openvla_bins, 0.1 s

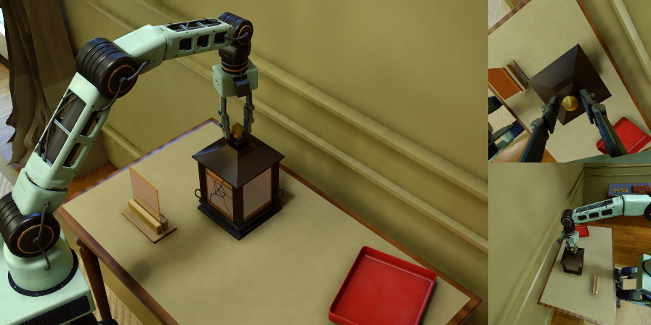R -19 -91 1582, 2 75 67, 91 -28 29, 46. Base. Camera 1285, -2 -75 -66

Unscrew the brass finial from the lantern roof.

128 128 128 129 159 156 85 128 128 128
